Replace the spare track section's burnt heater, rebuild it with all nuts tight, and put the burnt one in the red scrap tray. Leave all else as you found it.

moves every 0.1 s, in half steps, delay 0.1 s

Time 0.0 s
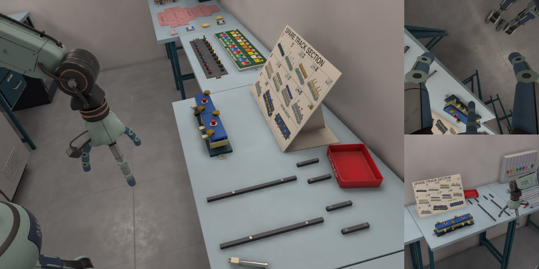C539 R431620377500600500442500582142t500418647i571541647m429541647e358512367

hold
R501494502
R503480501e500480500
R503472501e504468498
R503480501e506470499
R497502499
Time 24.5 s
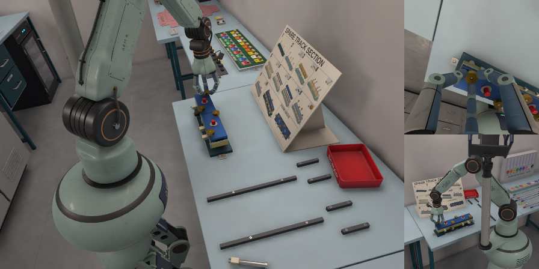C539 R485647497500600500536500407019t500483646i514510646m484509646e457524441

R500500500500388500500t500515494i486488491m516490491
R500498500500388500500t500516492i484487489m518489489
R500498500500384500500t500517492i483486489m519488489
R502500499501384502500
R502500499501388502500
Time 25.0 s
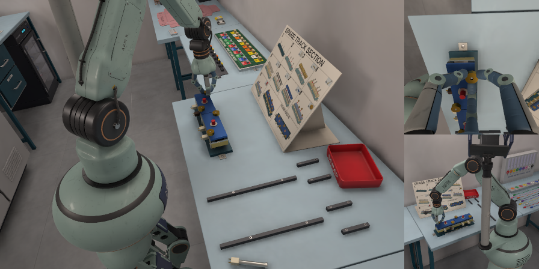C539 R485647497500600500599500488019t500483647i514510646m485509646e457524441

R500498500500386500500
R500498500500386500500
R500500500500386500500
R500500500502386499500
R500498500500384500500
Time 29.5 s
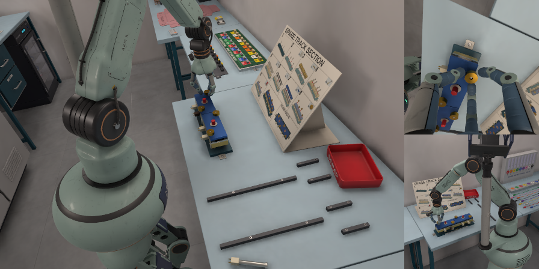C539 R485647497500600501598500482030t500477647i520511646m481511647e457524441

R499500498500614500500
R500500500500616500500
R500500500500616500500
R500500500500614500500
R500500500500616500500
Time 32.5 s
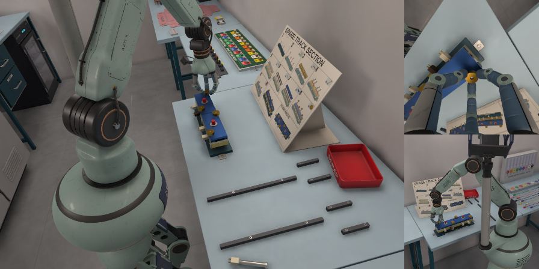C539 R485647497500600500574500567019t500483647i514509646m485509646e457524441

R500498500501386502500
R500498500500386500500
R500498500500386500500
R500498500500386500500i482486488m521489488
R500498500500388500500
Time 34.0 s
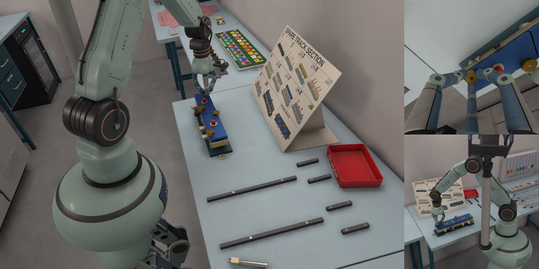C539 R485646497500600499431500427019t500483647i515509646m485510646e457524441

R502498499500476500500
Rt500514493i485487489m517489490
Rt500513494i487488491m515490492
R500498500500502500500t500510495i489490493m513492493
R500498500500514500500t500504498i496497498m505498498
R500500500500532500500t500499500i500501500m500501500
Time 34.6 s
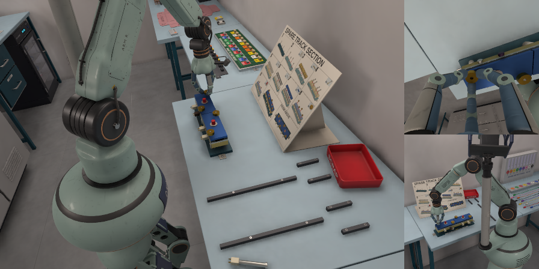C539 R485646497500600499438500422020t500482647i515509646m484509647e457524441

R502500499500564500500t500497500i502502500m497502500
R502500499500594500500t500496500i503503500m496502500
R500500500499610498500
R500500500499612498500i502501500
R500500500500614500500t500499500m499500500
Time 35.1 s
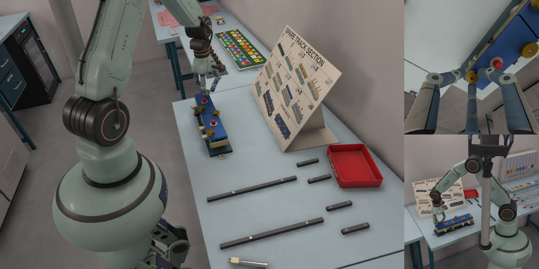C539 R485646497500600499401500487029t500478647i519512647m481512647e457524441

R500500500500614500500
R500500500500614500500
R500500500500612500500m500499500
R500500500500612500500
R500500500500614500500
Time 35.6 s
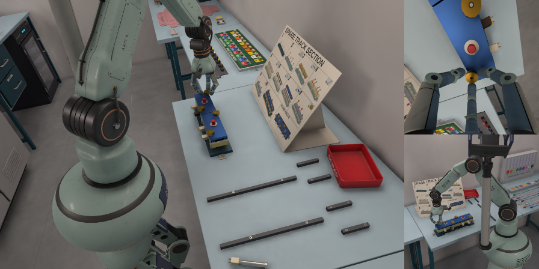C539 R485646497500600500442500581030t500477647i519512647m480512647e457524441

R500500500500612500500
R500500500500612500500
R500500500500612500500
R500500500500612500500
R500500500500612500500
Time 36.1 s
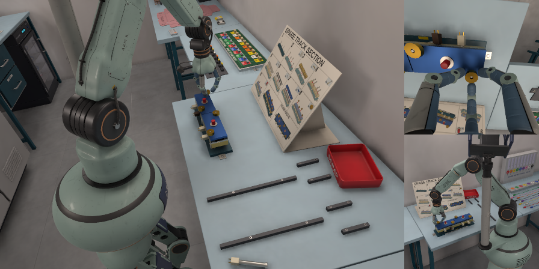C539 R485646497500600500543500590029t500477647i519512647m480511647e457524441

R500500500500612500500
R500500500500610500500
R500500500500612500500
R500500500500614500500
R499500498500606500500
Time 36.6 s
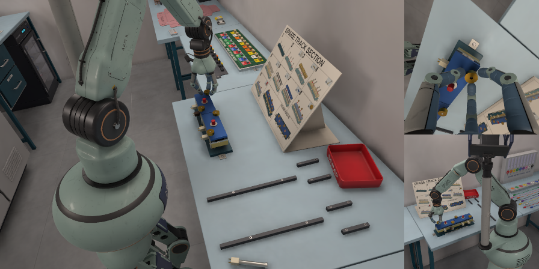C539 R485646497500600500600500505029t500477647i519512647m480511647e457524441

R499500498500564500500
hold
R500500500500502500500
hold
Rt500506500i496497500m505497500
hold
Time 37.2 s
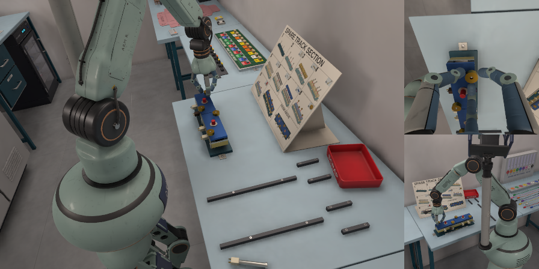C539 R485646497500600500594500466029t500478647i519512647m480511647e457524441

R500500500500498500500t500506500i496497500m505497500
R500500500500494500500t500500499i499500500m505497499
R500500500500488500500t500507497i493496497m508495496
R500500500500472500500t500513493i486491492m515491491
R500500500500452500500t500514494i485491492m515492491
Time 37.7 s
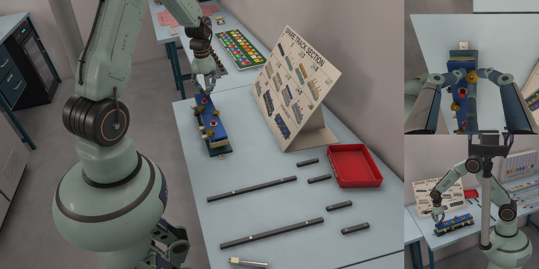C539 R485646497500600500596500474021t500481647i516510647m484508647e457524441

R500500500500424500500
R502498499500402500500i487492493
R502498499500396500500t500513494i486491492m516492491
R501500502500392500500t500515493i484490490m517490490
R501500502500390500500t500516492i482489489m519489488
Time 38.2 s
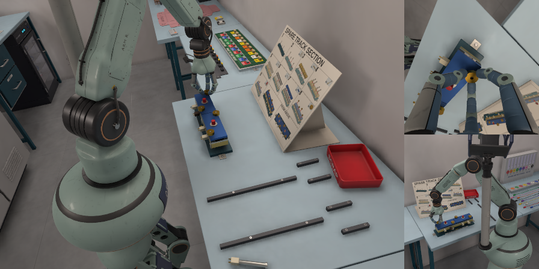C539 R485646497500600500585500553019t500482647i516509646m485509647e457524441

R500498500501392502500t500517492i481489489m520489488
R500498500501392502500
R502498499500392500500
R501498502502390499500
R501500502500390500500
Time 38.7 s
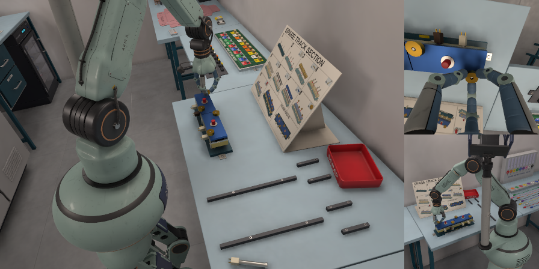C539 R485646497499600500498500600019t500483646i516508646m485509646e457524441

R500500500500392500500
R500498500500392500500
R500500500500392500500
R500500500500392500500m520487487
R500500500500392500500
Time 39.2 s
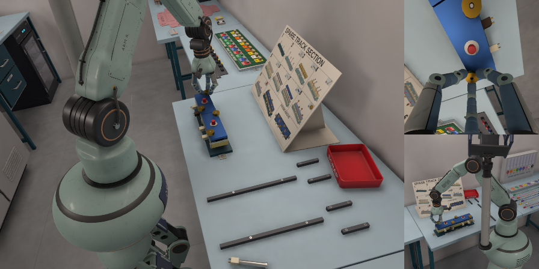C539 R485646497500600499413500550019t500483646i516508646m485509646e457524441

R500500500500392500500
R500500500500390500500
R500500500500392500500i480490489
R500500500500390500500
R500498500500398500500
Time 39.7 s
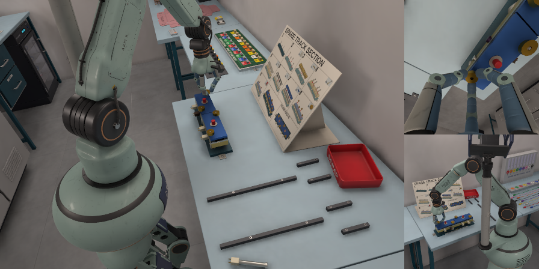C539 R485646497501600499413500450019t500483647i515508646m485509646e457524441

R500496500500438500500
R500496500
R500496500t500514494i483492491m517489490
Rt500511495i486494493m514491492
hold
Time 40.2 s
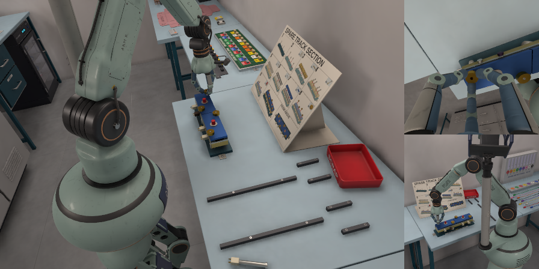C539 R485645497501600500438500422019t500483647i515509646m485509647e456524441

hold
hold
R500486500
R498472501
R492468501500506500500
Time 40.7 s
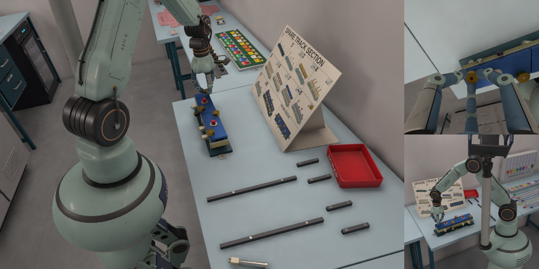C539 R485643497501600500438500422019t500483647i515509646m484509647e456523440

R483470505500518500500
R463476509500536500500
R444484515500554500500
R428494520500574500500t500513494i486492492m516490490
R422504520501590502500t500514493i484491491m518489489
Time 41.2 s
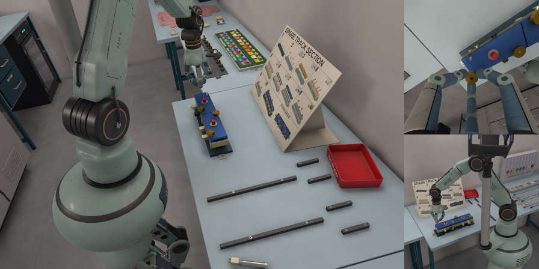C539 R475637499501600500415501447019t500483647i515509646m484509647e449519438

R430520515501594502500t500516492i482490489m520488487
R441538505498592501500i481490489m521488487
R452558499498596501500
R459570496501598502500
R472574497502588499500
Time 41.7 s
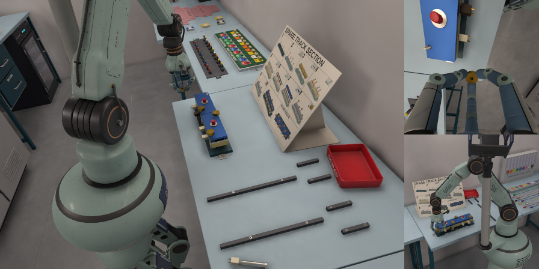C539 R458647501500600499406501533019t500483647i515509646m485509646e445523445

R485572496500572500500
R492558497501548502500
R497542499500528500500
R499526498500512500500
R500518500t500511495i487494493m515491492
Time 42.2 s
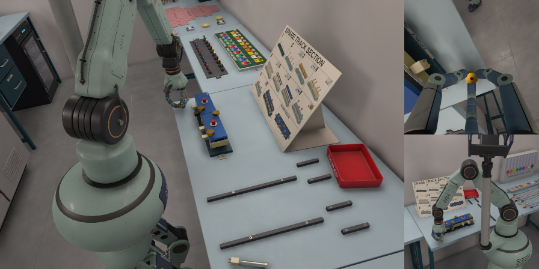C539 R455663501500600499433501574019t500483647i515509646m485509646e447530454

R502510499
hold
hold
hold
Rt500506498i493496497m508495496
Rt500499500i499500500m501500500
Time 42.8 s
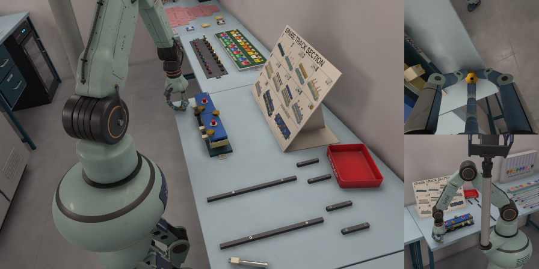C539 R455665501499600499433500574020t500483647i515509646m484509647e447531454

Rt500498500i502501500m498501500
Rt500496500i503502500m497502500
Rt500495499i505503499m496502499
Ri504502500m496502500
Rt500498500i502501500m498501500
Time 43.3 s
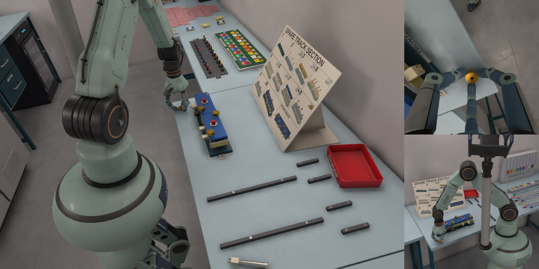C539 R455665501499600499433500574031t500477646i520512646m480511646e447530454

hold
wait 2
R500488500500504500500
R500468500500512500500
R498456496500534500500
R498450490500564500500
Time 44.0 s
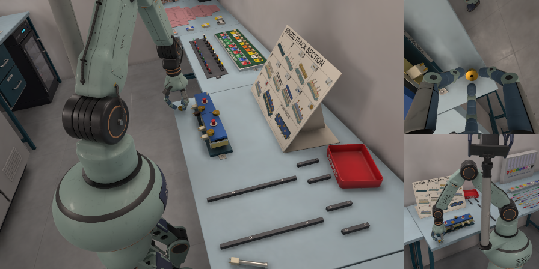C539 R455660501499600499439500579032t500476647i521512646m479512647e446527451

R501452482500586500500
R504456479500598500500
R507464475500604500500
R512468473500608500500
R517472473498608501500
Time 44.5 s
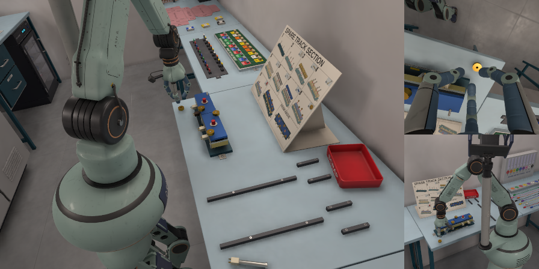C539 R456649495500600501521500598032t500476647i521512646m479512647e445519440

R518476477498606501500
R519478479500606500500
R522480480500606500500
R524480479500606500500
R524482479500606500500
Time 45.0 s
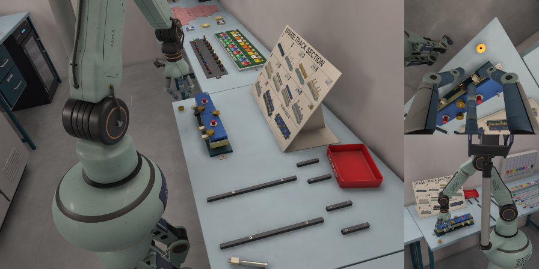C539 R462642489500600501595500533032t500476647i521512646m479512647e445515432

R523484477498606501500
R522486475498606501500
R523488473499606498500
R525490472499606498500
R527494471500604500500
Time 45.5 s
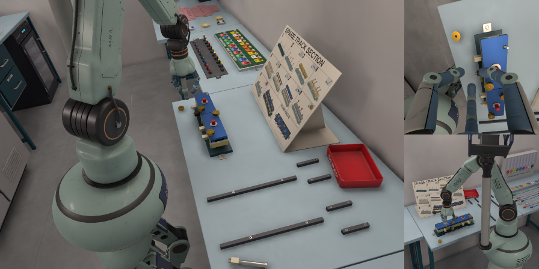C539 R468638482500600501577500437032t500476647i521512646m479512647e446512426

R528498469500606500500
R532502467500604500500
R533506466498598501500
R531508470497582499500
R526508474499562498500
